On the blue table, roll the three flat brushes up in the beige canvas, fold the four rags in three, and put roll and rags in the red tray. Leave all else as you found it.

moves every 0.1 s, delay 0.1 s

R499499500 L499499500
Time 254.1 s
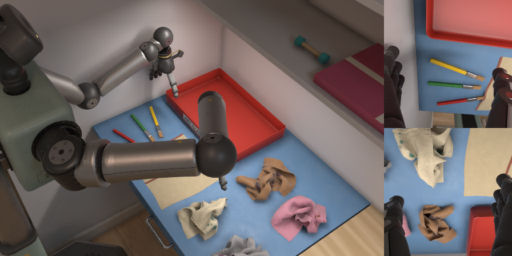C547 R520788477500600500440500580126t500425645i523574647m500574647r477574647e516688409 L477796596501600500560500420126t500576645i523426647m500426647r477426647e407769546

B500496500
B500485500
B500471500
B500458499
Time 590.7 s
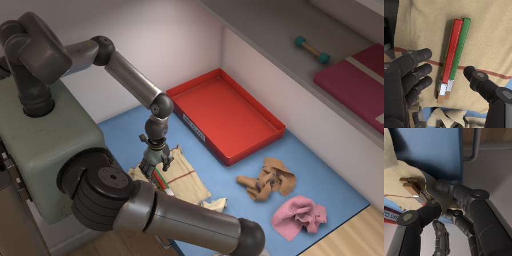C547 R475825467488581557415521452000t500496642i523492643m500509650r477493643e534729379 L472817497498600498576503565045t500532645i523469646m500469647r477469647e426717546

L489497505501484500500e495490507
L490497505501484499500e493492507
L490497505501484499500
L489497504500485499500
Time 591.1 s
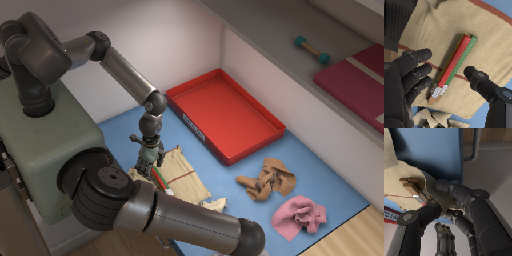C547 R475825466488581557415521452000t500496642i523492643m500509650r477493643e534729379 L468816499499600499558502581045t500532645i523469646m500469647r477469647e422715549

L489497505500485500500
L489498505501484500500
L490498504501484499500
L490498503501484499500
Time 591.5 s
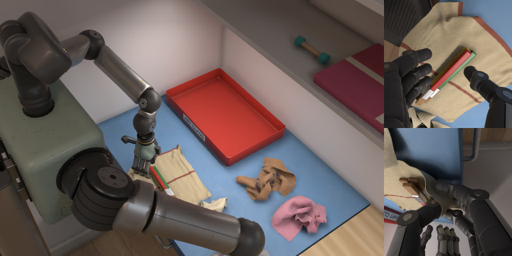C547 R475825467488581557415521452000t500496642i523492643m500509650r477493643e534729379 L463815501500600499537501593045t500532645i523469646m500469647r477469647e417715551

L490499504501484500500
L490500504500484500500
L491500504500484500500
L491499503500484500500
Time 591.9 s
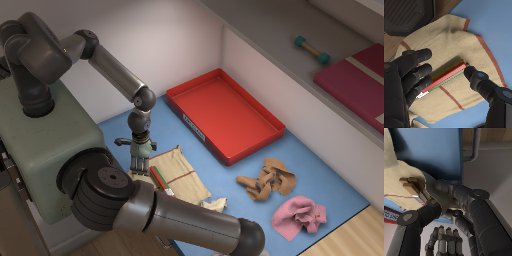C547 R475825467488581557415521452000t500496642i523492643m500509650r477493643e534729379 L460815503500600500514500599045t500532645i523469646m500469647r477469647e412716552

L490499503500485500500
L490500503500485500500
L491500503500484500500
L491500503500484500500
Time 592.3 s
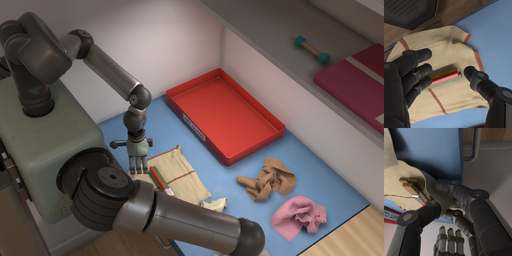C547 R475825467488581557415521452000t500496642i523492643m500509650r477493643e534729379 L456815505500600500490500599045t500532645i523469646m500469647r477469647e407717553

L491500503501484500500
L491501502501484500500
L491501502500485500500e492499502
L491501502500485499500e492498502
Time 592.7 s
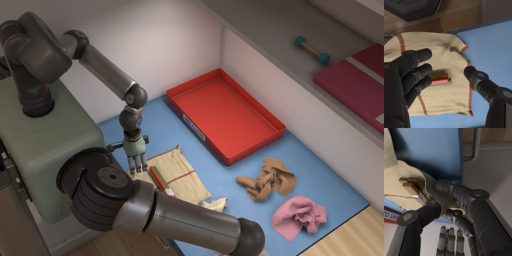C547 R475825467488581557415521452000t500496642i523492643m500509650r477493643e534729379 L452816506500600500466500594045t500532645i523469646m500469647r477469647e403717554

L493501502500488499500
L495501501500491500500
hold
hold
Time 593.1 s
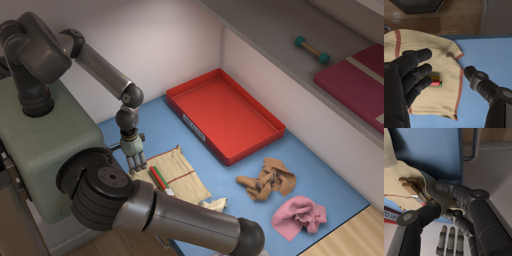C547 R475825467488581557415521452000t500496642i523492643m500509650r477493643e534729379 L450816507500600500454500589045t500532645i523469646m500469647r477469647e401717554

L499499499500500500500
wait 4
L500499499
hold
hold
hold
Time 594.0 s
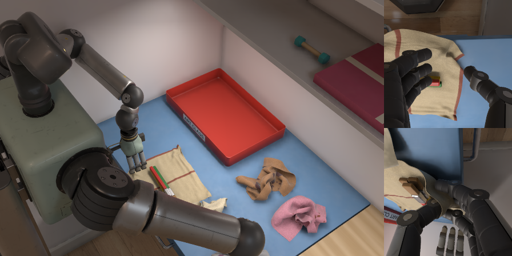C547 R475825467488581557415521452000t500496642i523492643m500509650r477493643e534729379 L450816507500600500454500589045t500532645i523469646m500469647r477469647e401717554

L499503499500498500500t500497500i500503500m500503500r500504500
L498506498500497500500t500499500i500501500m500501500r500501500
L497509497499496499500t500497500i500502500m500502500r500502500
L497512497499495499500i500502500m500502500r500503500
